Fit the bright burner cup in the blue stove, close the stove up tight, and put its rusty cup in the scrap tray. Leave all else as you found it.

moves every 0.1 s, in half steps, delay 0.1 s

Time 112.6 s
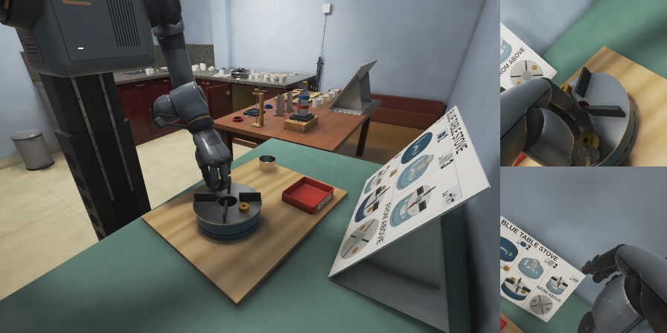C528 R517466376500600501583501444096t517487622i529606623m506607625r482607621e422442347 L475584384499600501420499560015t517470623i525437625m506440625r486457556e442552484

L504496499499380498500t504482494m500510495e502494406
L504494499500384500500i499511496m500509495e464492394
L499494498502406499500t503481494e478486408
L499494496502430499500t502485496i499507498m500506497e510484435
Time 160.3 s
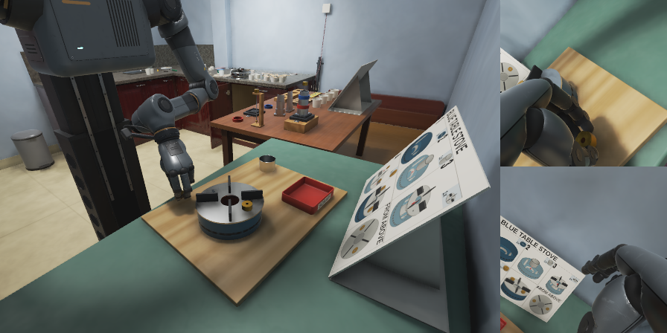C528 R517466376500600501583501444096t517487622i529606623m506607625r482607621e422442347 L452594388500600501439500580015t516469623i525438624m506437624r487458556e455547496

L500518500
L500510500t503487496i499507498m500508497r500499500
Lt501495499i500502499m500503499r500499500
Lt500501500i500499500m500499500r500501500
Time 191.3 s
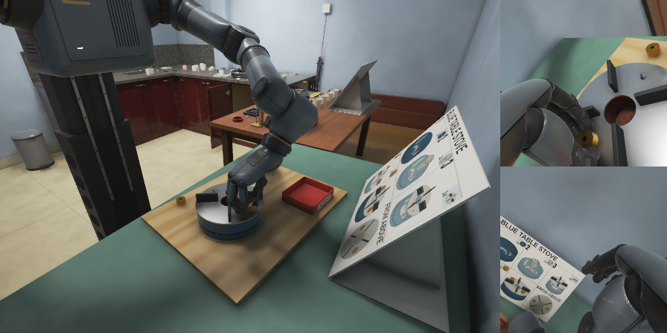C528 R517466375500600501583501444096t517487622i529606623m506607625r482607621e422442347 L498583364500600500585500552018t517471623i525435624m506437624r487460566e494508453

L501500502499420498500r500500497
L499502503500416500500i499509498r500500497e515502571
L498502501500416500500t502484495i499510497m500508496e499526562
L496502501497418499500r500500497
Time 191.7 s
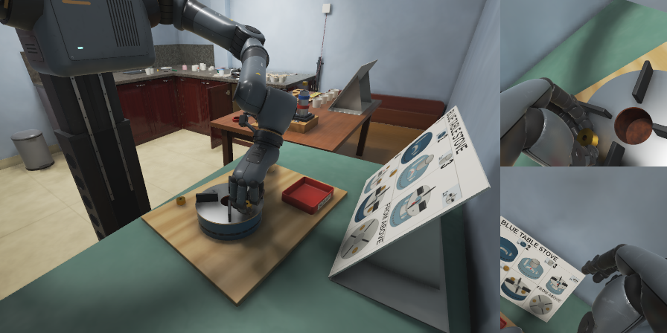C528 R517466376500600501583501444096t517487622i529606623m506607625r482607621e422442347 L498583364500600501538499592015t516468623i525435625m506438624r487460562e498510471

L496500499497416499500
L496500499499408498500
L495500498499400498500m500508497r500499497
L497500497499392498500
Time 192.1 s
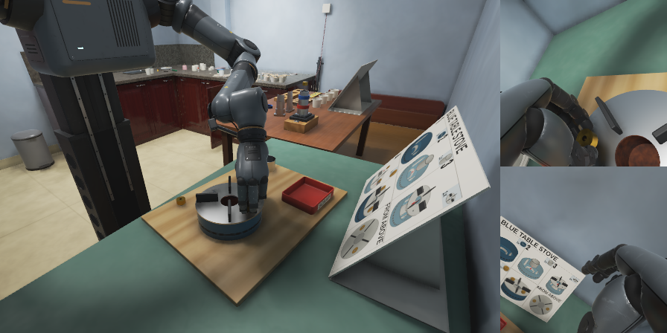C528 R517466376500600501583501444096t517487622i529606623m506607625r482607621e422442347 L497583364500600501483499599015t516469623i525436624m506438624r487460559e493519476

L497500497499386498500
L497498497501382497500
L499498496501380497500r500498499e432536412
L499498496501382497500e442512398
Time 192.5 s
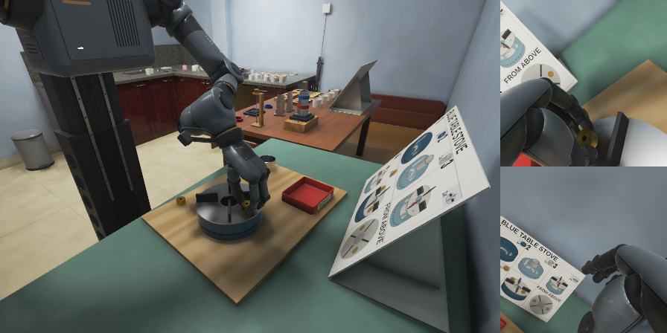C528 R517466376500600501583501444096t517487622i529606623m506607625r482607621e422442347 L497583364499600500416499555015t516469623i525436624m506438624r487459557e478534469

L499496496503382497500
L501496496503382497500e439480384
L499496496503388497500e465454389
L499496498502410499500e490444412
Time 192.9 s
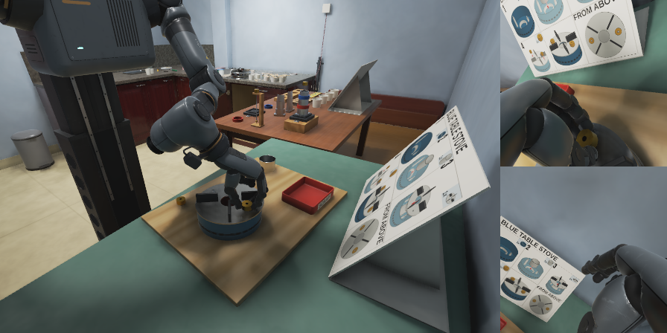C528 R517466376500600501583501444096t517487622i529606623m506607625r482607621e422442347 L497584364500600499407499462015t515469623i525436624m506438624r486457556e464532442

L499496498502434499500t503488497i500506499m500506498e499448437
L500494500502464499500t501496499i500502499m500502499
Lt500501500i500499500m500499500e506482487
Lt500501500i500499500m500499500
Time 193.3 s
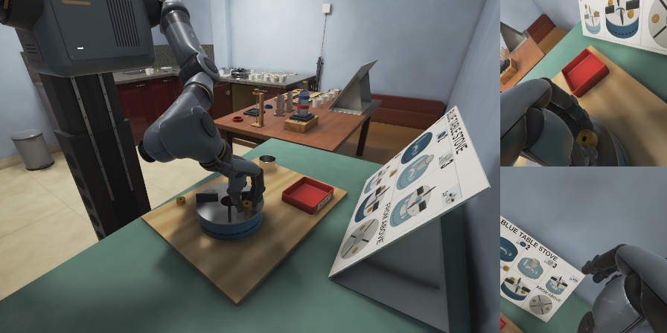C528 R517466376500600501583501444096t517487622i529606624m506607625r482607621e422442347 L497584364500600499430500429017t515470623i525435624m506437625r486457556e465525434

Lt500502500i500498500m500498500
L500498500t500502500i500498500m500498500
Lt500503500i500497500m500497500
Li500499500
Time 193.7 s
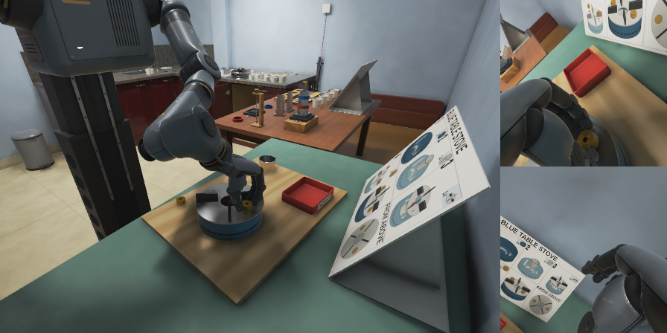C528 R517466376500600501583501444096t517487622i529606623m506607625r482607621e422442347 L497583364500600500430500429021t515472623i525433624m506435625r486457556e465524434

Lt501502500i500499500m500497500r500502504
Lr500501505
L498498501500506500500t502501500i500499500r500501505
L498490501500526500500r500501506e527506527
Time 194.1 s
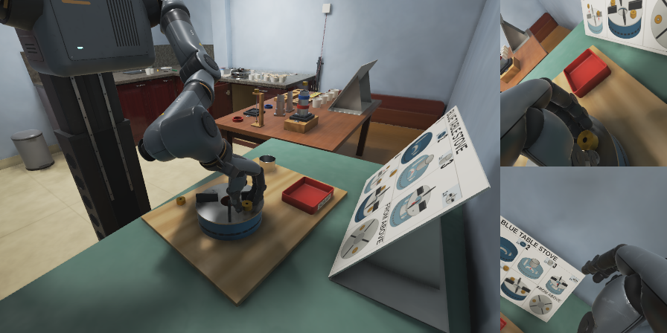C528 R517466376500600501583501444096t517487622i529606623m506607625r482607621e422442347 L497583363500600500429500429026t516474623i525432624m506432625r487458560e465525434

L501484502500552500500e547510549
L501482502501582502500t500501500r500501504e565510574
L501484502501606502500e576502592
L499492504501616502500r500501502e571496602
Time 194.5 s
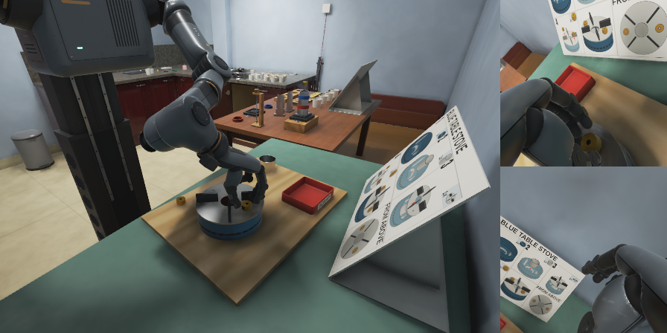C528 R517466375500600501583501444096t517487622i529606624m506607625r482607621e422442347 L497580363500600500405500469027t517475623i526431624m506431625r487459565e478526449

L499498503501616502500
L499500503499616503500r500500501
L501502502499616503500e559456587
L501502502499618503500
